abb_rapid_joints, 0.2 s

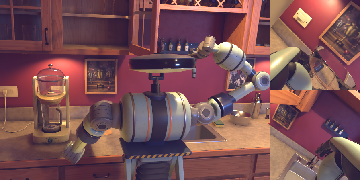R joints 155 69 -79 132 -73 103 -114, 304 -259 1443, 30 0 -96, 96 0 30, 96, tips 15 -12 123, 21 106 124, 4 106 125, -13 107 122. L joints 33 24 -30 92 -2 -36 117, 736 150 1075, 68 -70 -24, -72 -69 -2, 37, tips 15 -20 124, 21 -75 126, 4 -69 125, -13 -66 122. Torso joints 499. Camera -1094 326 1709, 95 -20 -25, -19 -98 4
T_ROB_R: MoveAbsJ [155.2,68.7,-79.0,131.9,-73.4,102.8,-114.5], vmax, fine, tool0;
T_ROB_R: g_MoveTo 96.0;
T_ROB_R: Set_thumb [14.9,-12.0,123.1];
T_ROB_R: Set_index [21.1,105.6,124.2];
T_ROB_R: Set_middle [3.9,106.3,125.3];
T_ROB_R: Set_ring [-12.5,106.7,121.6];
T_ROB_L: MoveAbsJ [33.0,23.6,-30.1,92.1,-2.0,-36.4,117.3], vmax, fine, tool0;
T_ROB_L: g_MoveTo 37.0;
T_ROB_L: Set_thumb [14.9,-19.8,124.1];
T_ROB_L: Set_index [21.5,-74.7,125.8];
T_ROB_L: Set_middle [3.8,-69.0,124.7];
T_ROB_L: Set_ring [-12.6,-65.8,121.5];
Set_torso [498.8];

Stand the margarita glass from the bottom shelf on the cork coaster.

T_ROB_R: MoveAbsJ [155.2,68.8,-78.9,132.1,-73.3,102.8,-114.4], vmax, fine, tool0;
T_ROB_L: MoveAbsJ [30.8,21.5,-29.2,87.9,-5.5,-31.7,118.2], vmax, fine, tool0;
T_ROB_L: g_MoveTo 22.4;
T_ROB_L: Set_thumb [18.5,-42.0,119.1];
T_ROB_L: Set_index [20.2,-57.0,122.2];
T_ROB_L: Set_middle [3.8,-64.2,123.3];
